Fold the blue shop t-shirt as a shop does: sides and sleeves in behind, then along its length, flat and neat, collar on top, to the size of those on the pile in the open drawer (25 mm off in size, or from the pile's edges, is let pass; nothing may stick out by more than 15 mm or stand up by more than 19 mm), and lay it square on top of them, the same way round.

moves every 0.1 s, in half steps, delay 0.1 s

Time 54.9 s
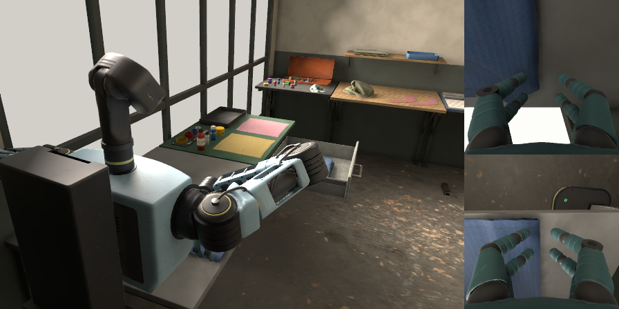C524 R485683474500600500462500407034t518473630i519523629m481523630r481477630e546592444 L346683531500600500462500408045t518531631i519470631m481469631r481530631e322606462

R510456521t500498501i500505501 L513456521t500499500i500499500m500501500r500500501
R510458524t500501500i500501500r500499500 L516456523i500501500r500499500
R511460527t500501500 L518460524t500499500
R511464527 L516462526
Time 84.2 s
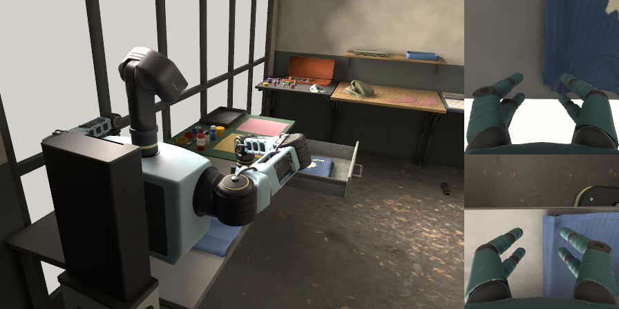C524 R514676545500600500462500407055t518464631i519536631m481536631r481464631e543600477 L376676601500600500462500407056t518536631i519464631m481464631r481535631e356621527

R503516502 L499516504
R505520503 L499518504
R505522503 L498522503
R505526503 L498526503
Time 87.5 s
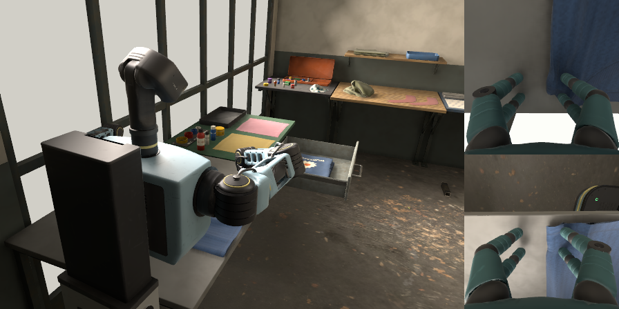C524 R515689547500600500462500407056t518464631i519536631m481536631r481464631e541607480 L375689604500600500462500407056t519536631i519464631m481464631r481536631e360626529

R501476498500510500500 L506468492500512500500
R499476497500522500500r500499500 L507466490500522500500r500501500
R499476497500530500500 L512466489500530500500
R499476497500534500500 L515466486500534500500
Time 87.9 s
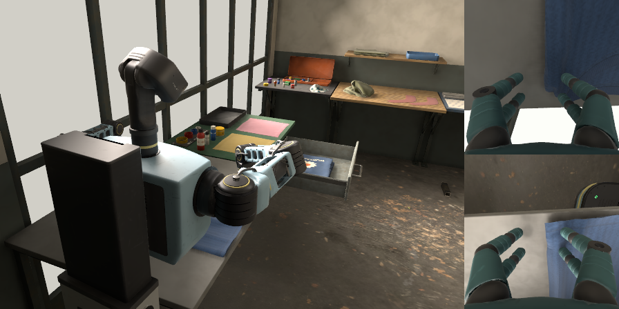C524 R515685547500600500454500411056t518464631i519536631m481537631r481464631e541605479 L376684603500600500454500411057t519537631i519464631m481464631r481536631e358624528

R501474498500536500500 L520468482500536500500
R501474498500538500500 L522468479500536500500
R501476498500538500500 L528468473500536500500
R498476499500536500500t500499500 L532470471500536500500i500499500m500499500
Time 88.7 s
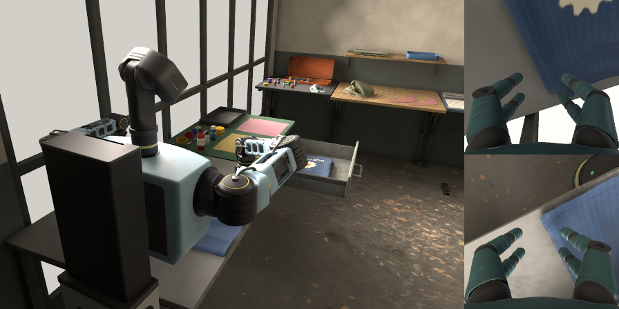C524 R515678548500600500423500436057t518463631i519536631m481537631r481464631e541601479 L386675595500600501423500436057t519537631i519464631m481464631r481536631e353620525

R498480499500536500500 L559478453500536500500
R500482500500536500500 L562482448500536500500
R499484502500538500500 L568484442500538500500
R499486502500538500500 L573486438498538499500
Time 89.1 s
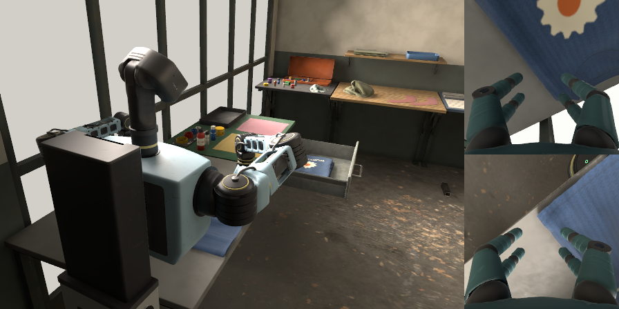C524 R515675548500600500412500452057t518463631i519536631m481537631r481463631e541599479 L395672588499600501412500452057t519537631i519464631m481464631r481537631e352619524

R499488502500536500500 L577488436498536499500
R499490502500536500500i500501500 L582490432498536499500i500499500m500499500
R499490502500536500500 L584492429498536499500
R499492502501536498500 L588494427498538499500
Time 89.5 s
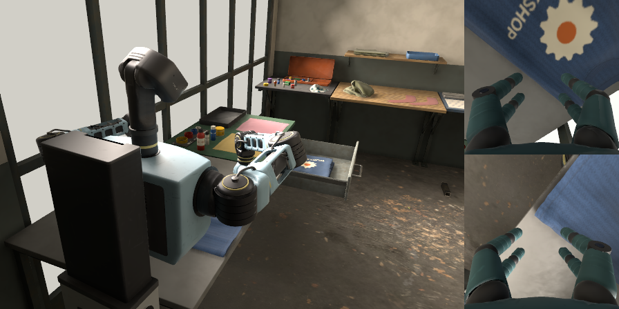C524 R514674549500600499404500471057t518463631i519537631m481537631r481463631e540599479 L407670578499600501404500471058t519537631i519463631m481463631r481537631e352620524

R499492502501536498500 L591496426498536499500
R499494504500536500500t500499500i500501500m500501500r500499500 L594498426500536500500t500501500i500499500r500501500
R499496504502536501500 L596500422500536500500
R499498504502536501500 L597502421500536500500e545528526
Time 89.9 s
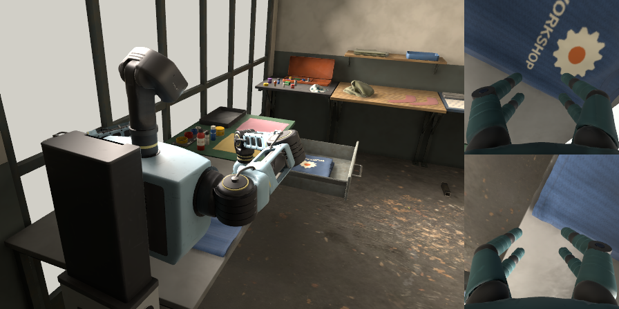C524 R514673550500600500400500490058t518463631i519537631m481537631r481463631e539598480 L422670566499600501400499490059t519537631i519463631m481463631r481537631e357624527

R499498504500538500500 L597504421498538499500
R499498504500538500500 L596504422498538499500
R498500503500536500500 L596504422498538499500
R498502503500536500500 L595506424500536500500m500499500
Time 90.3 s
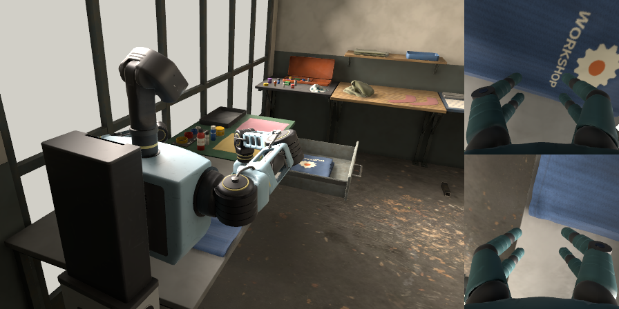C524 R514673551500600500401500511059t518463631i519537631m481537631r481463631e538598481 L437671554499600501401499511059t519538631i519463631m481463631r481537631e366629531

R499502504500536500500 L592506425500536500500
R499502504500536500500 L591506426501536498500e577520525
R498502503501536498500 L589506430499536497500e574508526
R498502503503536499500 L585506432499536497500e576496527
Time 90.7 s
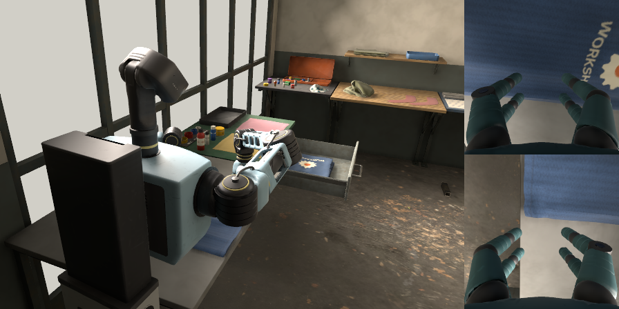C524 R513673552500600499405500530059t518463631i519537631m481537631r481463631e536599482 L452672543500600501405499530059t519538631i519463631m481462631r481537631e378633535

R499500504503536499500 L581506434498536499500e575490524
R499500504502536501500 L579506437500538500500e576494520
R499502504500538500500 L574506441500538500500
R498502503500538500500 L569506445500536500500
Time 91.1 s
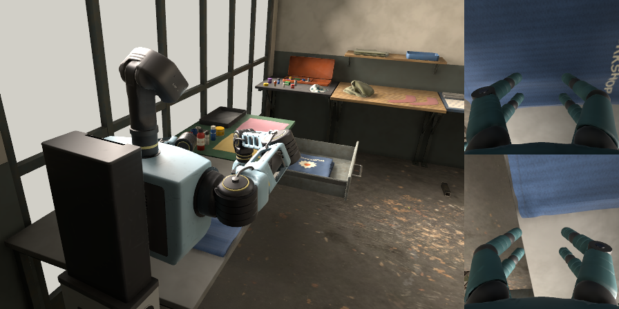C524 R513674553500600500413500549059t518463631i519537631m481537631r481463631e535599482 L464673533500600501413499549059t519538631i519463631m481462631r481537631e390632538

R498502503500536500500 L564506449500536500500
R499502502500536500500 L560506451500536500500
R499502502500536500500 L555506455498538499500
R501502503500534500500 L549504460498536499500
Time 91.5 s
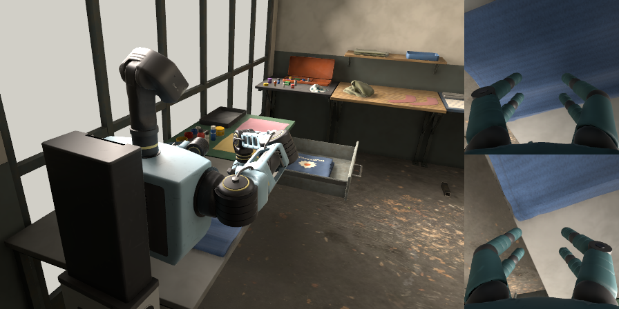C524 R513674554500600500424500565059t518463631i519537631m481537631r481463631e534599483 L474675525499600501424499565059t519538631i519463631m481462631r481537631e401633539

R501500503500526500500 L533502472
L518500483501514498500
hold
hold
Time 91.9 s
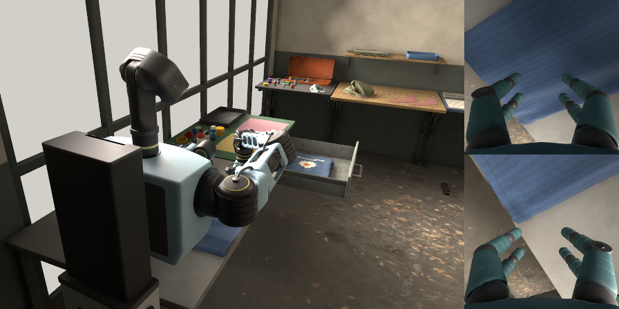C524 R513674555500600499432501573059t518463631i519537631m481537631r481463631e533599483 L478675522500600501432499573059t519538631i519463631m481462631r481537631e405634538

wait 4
L500500500
hold
hold
L498500499
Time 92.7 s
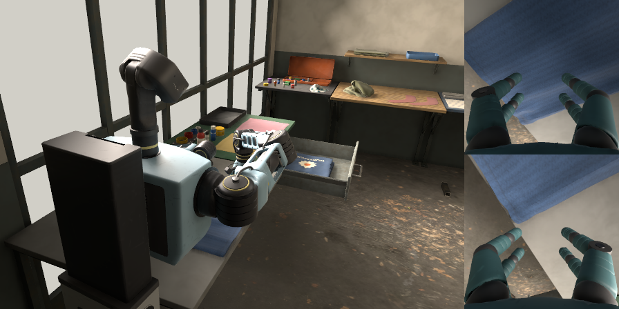C524 R513674555500600500432501573059t518463631i519537631m481537631r481463631e533599483 L478675522500600501432499573059t519538631i519463631m481462631r481537631e405634538

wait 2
B499501504
B497503515
R498498496 B494506530
B491508546
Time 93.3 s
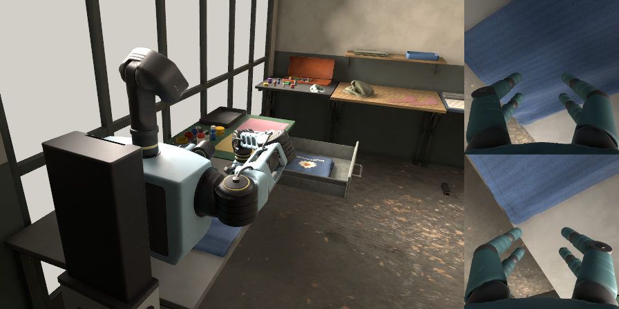C524 R509675556500600500430500571059t518463631i519537631m481537631r481463631e529599487 L475675523500600501430499571059t519538631i519463631m481462631r481537631e399634536

B488510558
B487512566
B486513570
B486513571
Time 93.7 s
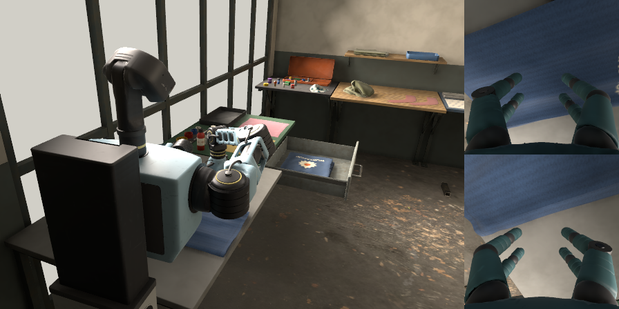C524 R480674563500600500418500558059t518463631i519537631m481537631r481463631e511599499 L452675524500600501418499558059t519538631i519463631m481462631r481537631e373634523

B486512567
B488510558
B491508546
B494506532
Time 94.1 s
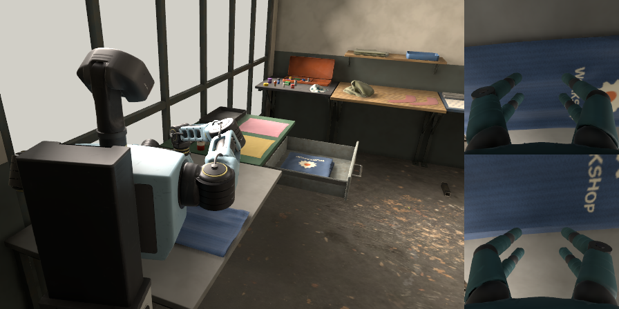C524 R447674564501600500409501541059t518463631i519537631m481537631r481463631e492599507 L427675521500600501409500541059t519538631i519463631m481462631r481537631e352634506

B497503516
hold
hold
hold
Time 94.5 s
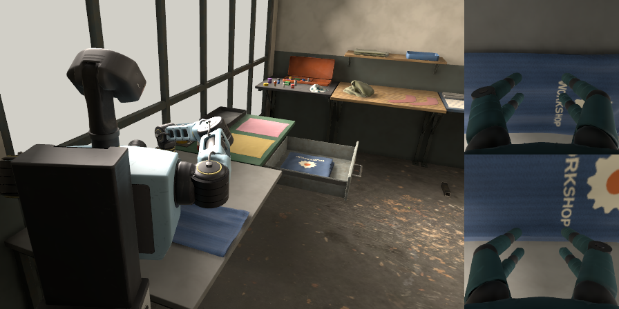C524 R440675564501600500407501537059t518463631i519537631m481537631r481463631e489599508 L422675520500600501407500537059t519538631i519463631m481462631r481537631e350634504

hold
hold
R499504497 L499504497
R499512497 L501512498
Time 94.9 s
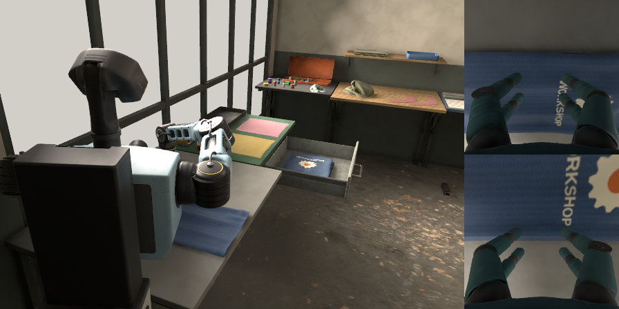C524 R441674564500600500407501538059t518463631i519537631m481537631r481463631e489599508 L423675520500600501407499538059t519538631i519463631m481462631r481537631e350634504

R501520496 L501520498
R501526496 L498524499
R499530494 L499528497
R498532496 L499530497
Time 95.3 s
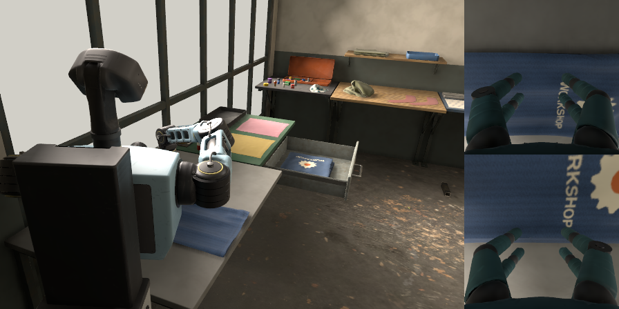C524 R441678564500600500407501538059t518463631i519537631m481537631r481463631e489601508 L423678520500600501407499538059t519538631i519463631m481462631r481537631e349635503

R498534496 L499532497
R499534497 L498534499
R501534496 L498532499
R501530496502500501500 L500530500
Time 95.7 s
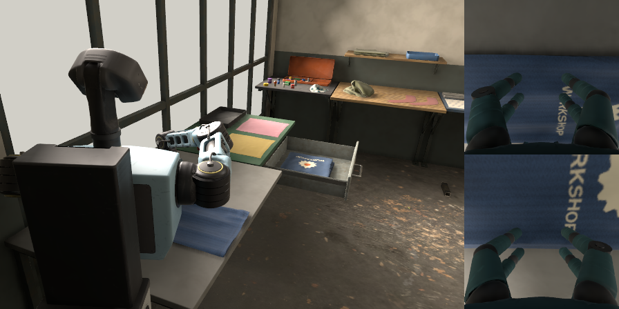C524 R440683564501600500407501538059t518463631i519537631m481537631r481463631e487604509 L422683520500600501407499538059t519538631i519463631m481462631r481537631e349637502

R499528494 L501526498
R499522497 L501522498498500499500
R499514497
hold
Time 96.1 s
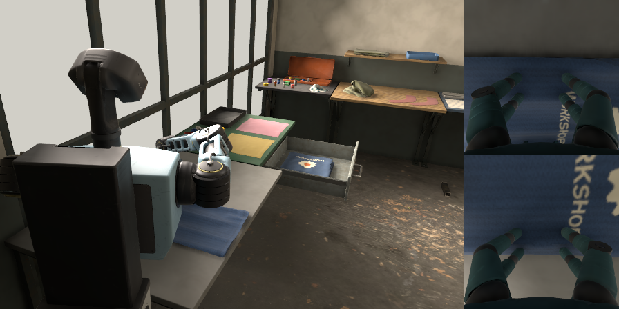C524 R440688564500600500407500538059t518463631i519537631m481537631r481462631e487607509 L422688520500600500407500538059t519538631i519463631m481462631r481537631e349638501

Rm500501500 L499502497
hold
hold
hold
R501502498m500501500r500499501 L500502500
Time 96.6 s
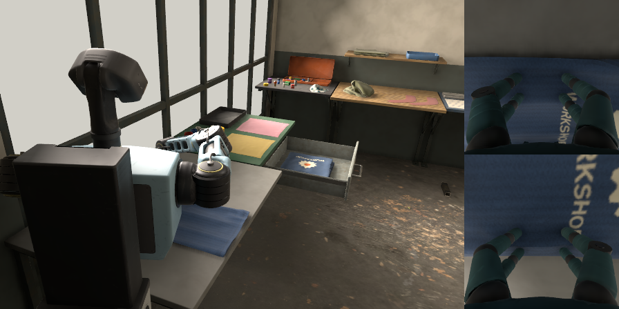C524 R440688563500600500407500538059t518463631i519537631m481538631r481462631e487607509 L422688520500600500407500538059t519538631i519463631m481462631r481537631e349638501

L500504500
R499502497 L501506498
R499502497m500501500 L499508497
R499502497 L499508497
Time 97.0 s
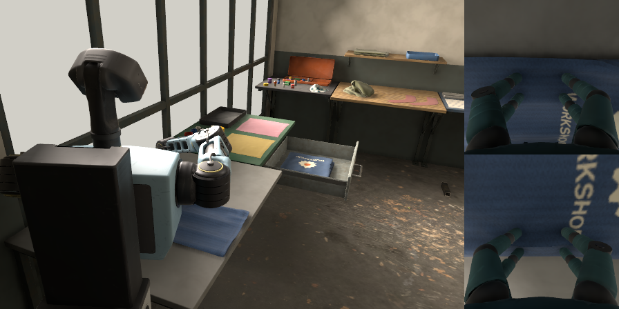C524 R440689563500600500407500538059t518463631i519537631m481538631r481462632e487607509 L422689520500600500407500538059t519538631i519462631m481462631r481537631e349639501

L499508497
R501502498r500500499 Lr500501500
R501504498
Li500499500
hold
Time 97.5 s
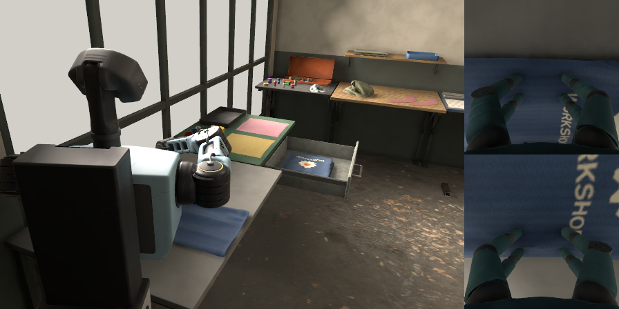C524 R440689563500600500407500538059t518463631i519537631m481538631r481462631e487608509 L422690520500600500407500538059t519538631i519462631m481462631r481538631e349639501

Rr500499500
R501502498 Lr500501500
R501504498
Ri500499500m500500499r500500501 Lt500499500i500501500m500501500r500499500
Rt500507499i500490499m500490499r500510499 Lt500493499i500511499m500511499r500489499
Rt500513498i500480497m500480497r500520497 Lt500486498i500520497m500521497r500480497
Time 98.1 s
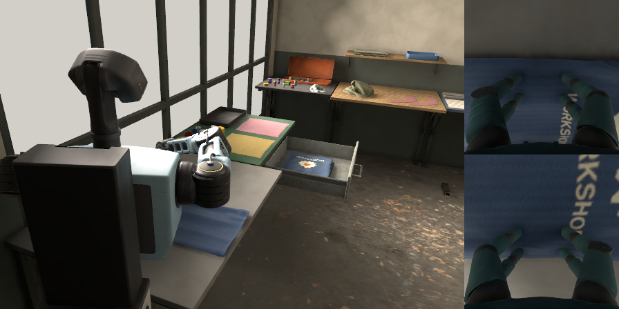C524 R440689563500600500407500537058t518463631i519537631m481537631r481462631e487608509 L422690520500600500407500538058t519537631i519463631m481463631r481537631e349639501

R499504497t500518496i500474494m500474494r500526494 L500504500t500483498i500525495m500525495r500475495
Rt500512498i500483497m500483497r500518497 L500504500i500517497m500517497r500483497
Rt500507500i500492499m500492499r500508499 Lt500493500i500508499m500507499r500492499
R501502498i500499501m500500501r500501501 Li500501501m500501501r500499501
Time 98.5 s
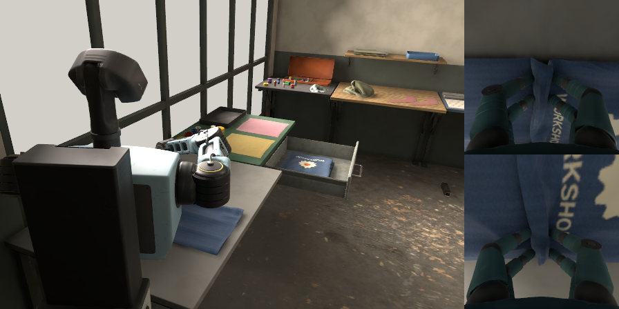C524 R440690563500600500407500538019t518480628i519515627m481515627r481485627e487608509 L422690520500600500407500537020t519521629i519485627m481485627r481515627e349639501

Rt500501501i500501502m500502502r500499502 L501504498t500498501i500499502m500498502r500501502
R501504498t500500501i500502502m500502502r500498502 Lt500500501i500498502m500498502r500502502
Ri500502502m500503502r500497502 Li500498502m500498502r500503502
Ri500502501 Lm500498502
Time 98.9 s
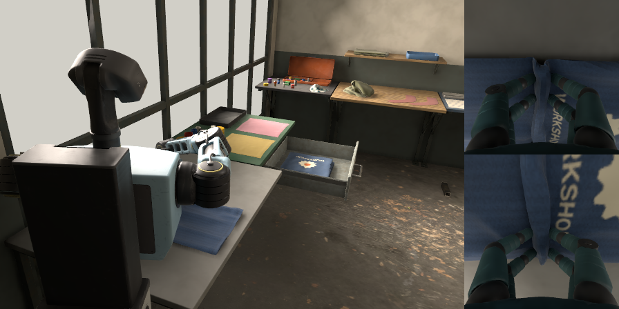C524 R440690563500600500407500537020t518481630i519517630m481517630r481483629e486608509 L422690520500600500407500538020t519520630i519484630m481484630r481516630e349639501

Ri500502501 Lt500500501i500497501m500497501
Rt500500501i500502501m500502501 Lm500497501
R501506498t500497501i500505501m500505501r500495501 Lt500503501i500494501m500494501r500506501
Rt500492501i500511501m500510501r500489501 L501504498t500508501i500489502m500489502r500511502
Rt500488501i500514501m500513501r500486502 Lt500511500i500486501m500486501r500514501
Rt500489500i500513501m500512501r500487501 Lt500511501i500487501m500487501r500513501
R501504498t501491500i500511501m500510501r500489501 Lt500509501i500489501m500489501r500511501
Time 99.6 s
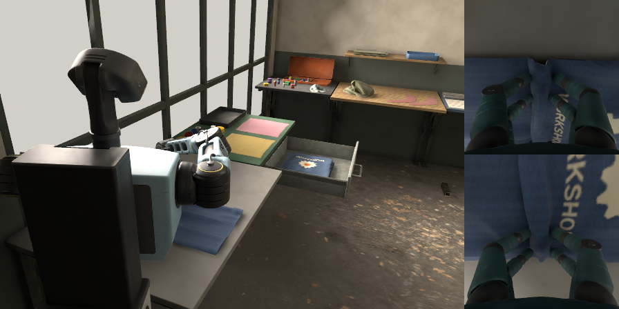C524 R440690563500600500407500537036t518473631i519525630m481526630r481474630e486608509 L422690520500600500407500538037t519527631i519474631m481475630r481525631e349639501

Rt501493501i500509501m500508501r500491501 Li500492500m500491500r500509500
Ri500507501m500507501 Lt500504500i500493500r500507500
Rt500503501i500500501m500499501r500501501 Lt500501500i500498500m500497500r500502500
Rt500511498i500484497m500484497r500516497 Lt500490498i500516498m500516498r500484498
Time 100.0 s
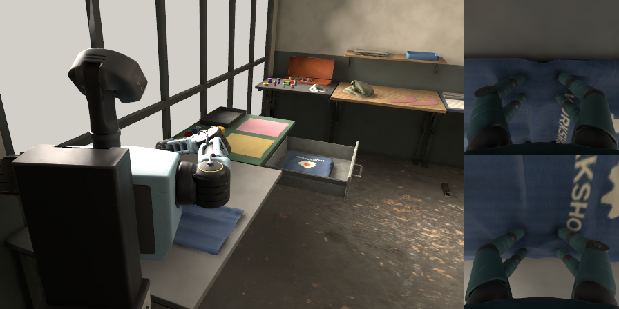C524 R440690563500600500407500537050t519466631i519533631m481533631r481467631e487608509 L422690520500600500407500538051t519533631i519466631m481466630r481534631e349639501

Rt500522494i500467489m500466489r500533489 Lt500478494i500533490m500533490r500467490
Rt500529488i500457479m500457479r500543479 Lt500469488i500545479m500545479r500456479
Rt500520493i500472487m500472487r500528487 Lt500476491i500533483m500533483r500467483
R501500498t500509499i500489498m500486496r500514496 Lt500488497i500515494m500518493r500483493
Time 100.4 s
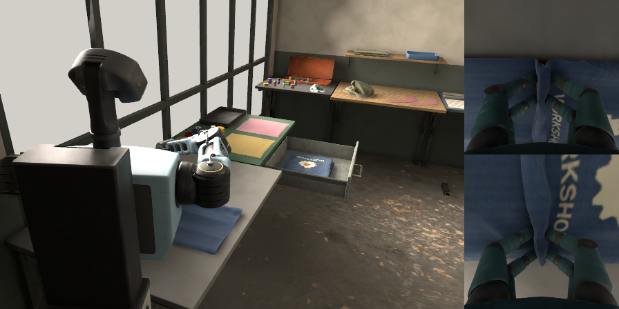C524 R440690563500600500407500537005t519486626i519507624m481510626r481489626e487608509 L422690521500600500407500538006t519514626i519492625m481490625r481510625e349639501

R501502498t500504501i500496501m500493499r500507499 L501502496t500495501i500507499m500509498r500491498
Rt500502501i500499501m500496500r500504500 L499504497t500498501i500504500m500505500r500495500
Rt500501501i500500501m500498500r500503500 Lt500499501i500502501m500503500r500497501
Rt500500501i500502502m500500501r500501501 L500506500t500500501i500500501m500501501r500499501
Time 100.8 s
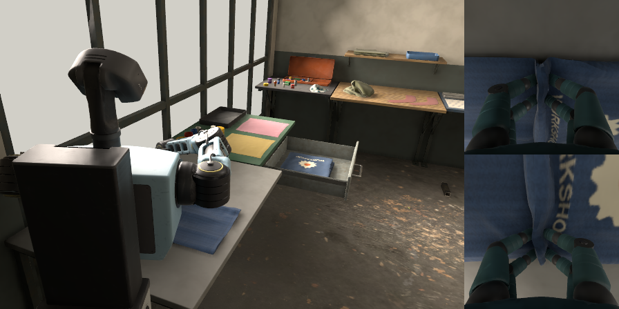C524 R440690563500600500407500537008t519486629i519510628m481512628r481488629e486608509 L422690520500600500407500538009t519514629i519489628m481488628r481511628e349639501

Rt500499501i500503502m500501501r500500501 Lt500501501i500499501m500499501r500501501
Rm500501501r500499501 Lt500501501i500498501m500499501r500502501
Ri500502501m500501501r500499501 Lt500501501i500498501m500498501r500502501
Rt500498501i500504501m500502501r500497501 L501506498t500503502i500497502m500497502r500504502
R501504498t500495502i500507502m500506502r500494502 Lt500505502i500494502m500494502r500507502
Rt500494502i500509502m500508502r500492502 Lt500506502i500492502m500492502r500509502
Ri500508502m500508501 L498506499t500506501i500492502m500492502r500508502
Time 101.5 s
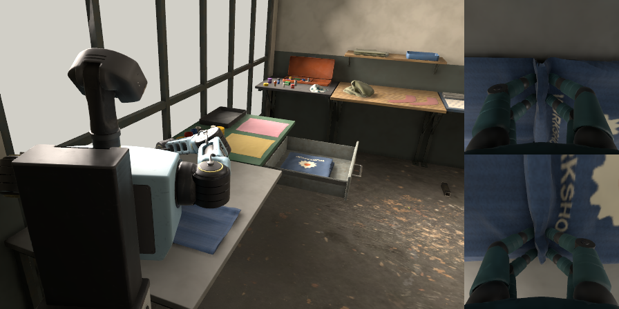C524 R440690563500600500407500537015t519483630i519514630m481515630r481485630e486608509 L423690520500600500407500538014t519516630i519486630m481486629r481514629e349639501

Rt499495501i500508502m500507501r500493501 L498506499t500506501i500492502m500492502r500508502
Rt499495501m500506501r500494501 Lt500506502i500493502m500492502r500507502
Ri500506501r500494501 L500506500m500493502r500507502
R501504498t500501501i500500501m500499501r500501501 L500506500t500499501i500500501m500499501r500500501
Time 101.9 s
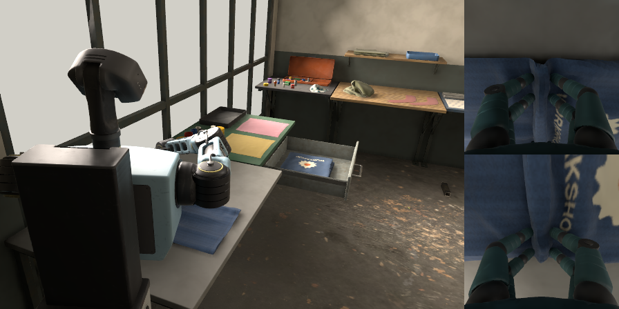C524 R440690563500600500407500537024t518479631i519520631m481521631r481479631e486608509 L422690520500600500407500538025t519521631i519480631m481480631r481520631e349639501

Rt500508498i500489497m500489497r500511497 L500506500t500493498i500512497m500511497r500489497
Rt500516493i500476490m500476490r500524490 Lt500484494i500524490m500524490r500476490
Rt500521490i500469484m500470484r500531484 Lt500480492i500529486m500529486r500472486
Rt500518492i500474486m500475486r500525486 L501502498t500483493i500524487m500525487r500476487
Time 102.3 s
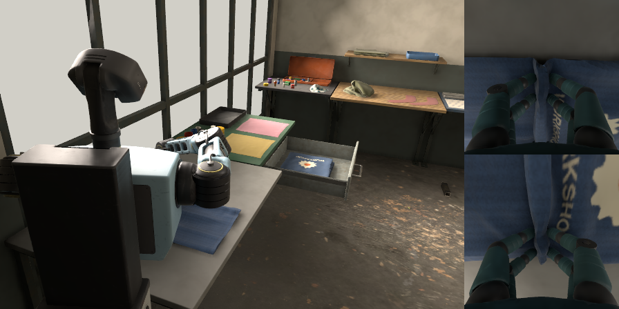C524 R440690563500600500407500537007t518487628i519510628m481511628r481490628e486608509 L422690521500600500407500538006t519513629i519491628m481489628r481510628e349639501

R501502498t500518492i500473485m500474485r500527485 Lt500484493i500523487m500525487r500476487
Rt500518491i500473484m500473484r500527484 L499504497
Rm500473485 Li500523488m500524487
R501504498t500517492i500474485m500474486r500525486 Lt500486494i500521489m500522488r500477488
Ri500475485m500475486r500524486 Lt500487494r500479489
Ri500476486m500476486r500524486 L501506498t500488495i500519490m500520489r500480490
Rt500516493i500477487m500477487r500523487 Li500518491m500519490r500481491
Rt500519491i500473483m500473484r500527483 Lt500486494i500522488m500523487r500477488
Rt500523488i500467478m500467478r500532478 Lt500478488i500532478m500533477r500467478
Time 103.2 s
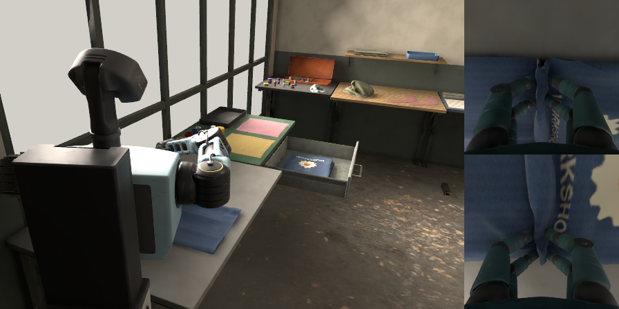C524 R440690563500600500407500537005t518488629i519510628m481511628r481491628e486608509 L422690520500600500407500537004t519511628i519491628m481490629r481510628e349639501

R501506498t500524487i500466477m500466477r500533477 Lt500477487i500533476m500534475r500465476
Ri500466476m500466476r500533476 Li500533476m500535475
L499504497t500477487
hold
R501504498
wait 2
R501498498 L501498498
R501492498 L501492498
R501482498 L501482498
R501474498 L499476497i500534476r500465475
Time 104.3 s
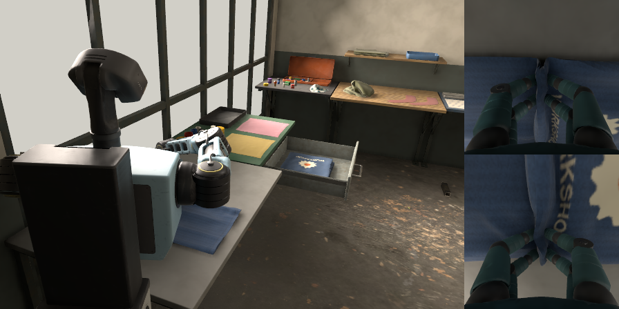C524 R440690563500600500407500538005t518489629i519510628m481511628r481491628e487608509 L422689520500600500407500537004t519511628i519491628m481490629r481510629e349639501

R501466498 L499468497
R501464498 L499466497
R501464498 L501466498
R501466498 L501466498
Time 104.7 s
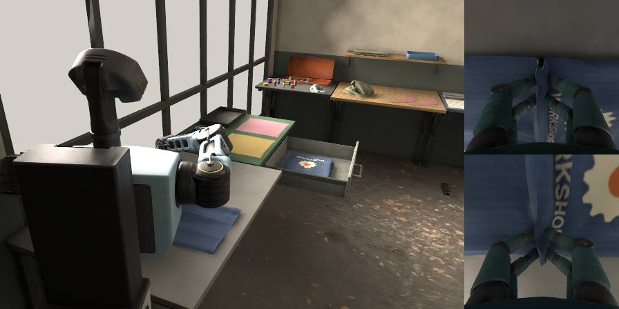C524 R440685563500600500407500537005t518489629i519510628m481511628r481491628e488604509 L422685520500600500407500538004t519511628i519491628m481490629r481510629e349637502

R501470498 L501470498
R501474498 L502476497
R501482498 L499484497
hold
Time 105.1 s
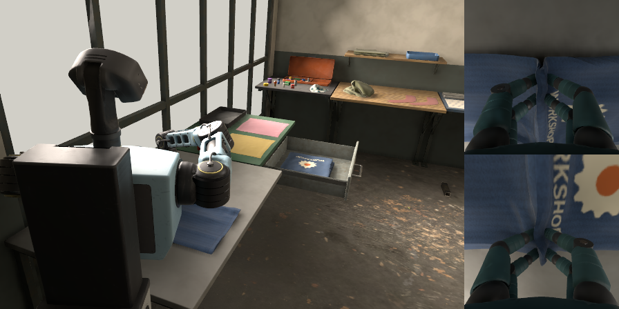C524 R440680564500600500407500538005t518489629i519510628m481511628r481491628e489602508 L422680520500600500407500537004t519511628i519491628m481490629r481510629e349636502

hold
L501498498
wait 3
R502496497 L501496498
R502488497e496494499 L499488497e502488501
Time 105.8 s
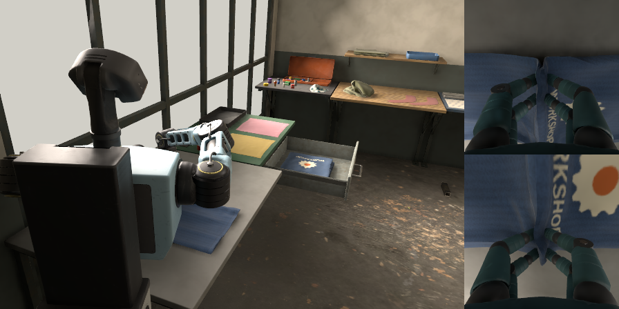C524 R440680564500600500407500538005t518489629i519510628m481511628r481491628e489602508 L422680520500600500407500537004t519511628i519491628m481490629r481510629e349636503

R501478498e496484499 L499478497e502478501
R499468497e494472501 L499468497e500466500
R499458497e494462501 L501458498e502458501
R499448497e496454499 L501448498e502450501
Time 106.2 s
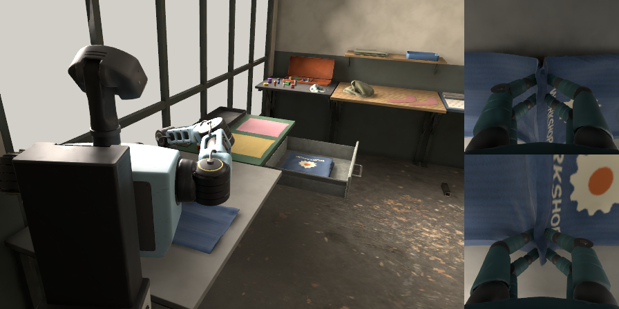C524 R440676564500600500407500538005t518489629i519510628m481511628r481491628e489598508 L422676520500600500407500537004t519511628i519491628m481490629r481510629e349631503

R501438498e497446501 L501440498e503444502
R502432497e497442501 L499432497e502440501
R502432497e497440501 L499434497e502440501
R502436497e496444499 L499438497e502442501
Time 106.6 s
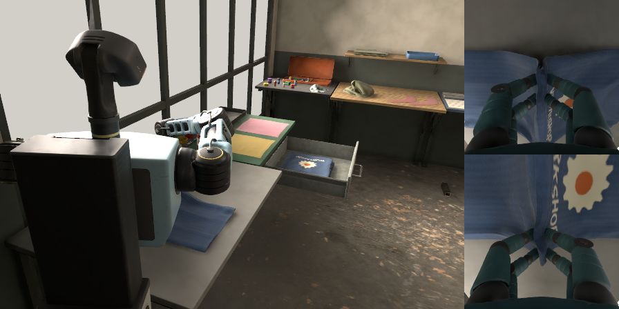C524 R440667564500600500407500537005t518489629i519510628m481511628r481491628e489588508 L422667520500600500407500537004t519511628i519491628m481490629r481510629e349622503

R501440498e496448499 L499442497e502444501
R501446498e494452501 L501446498e502446501
R501448498e494452501 L501448498e502446501
R499446497e494452501 L501446498e502446501
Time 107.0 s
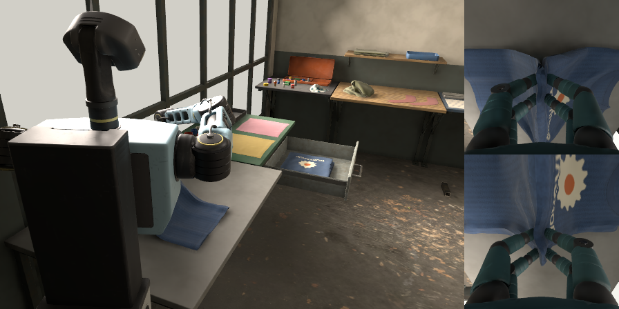C524 R440658564500600500407500538005t518489629i519510628m481511628r481491628e489580508 L422658520500600500407500537004t519511628i519491628m481490629r481510629e349614503

R501444496e496450499 L499446497e502446501
R501448496e496452499 L499448497e503450499
R502448497e496454499 L499450497e501450498
R501444498e494452501 L501446498e503446499
